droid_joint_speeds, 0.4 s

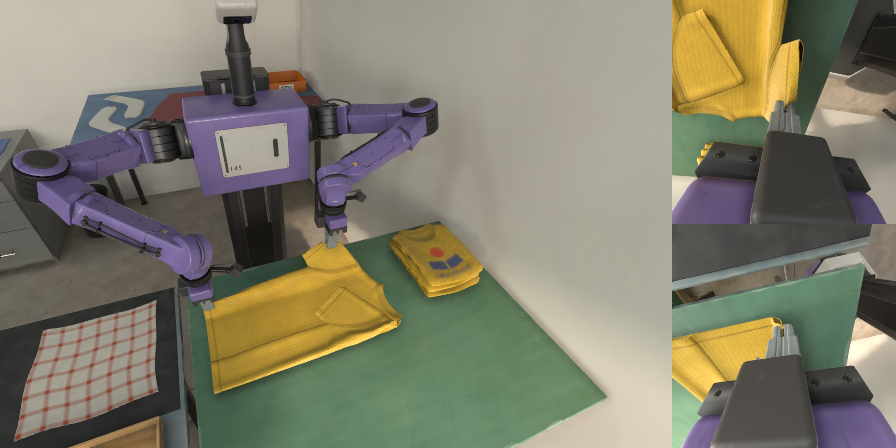R joints 109 50 56 113 76 84 -59, 430 -205 47, -12 0 -99, -99 -1 12, 3. L joints 112 50 66 127 -54 -91 11, 382 147 115, -2 0 -100, -100 -1 2, 3. Torso joints 676. Base. Camera 1051 -118 789, -71 29 -64, 36 93 4

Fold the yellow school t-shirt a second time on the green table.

[-0.10, -0.31, 0.00, -0.56, 0.33, 0.36, -0.52, 1.00, -0.13, -0.29, 0.09, -0.71, 0.43, -0.26, -0.33, 0.95, 0.004, 0.000, 0.000, 0.000]
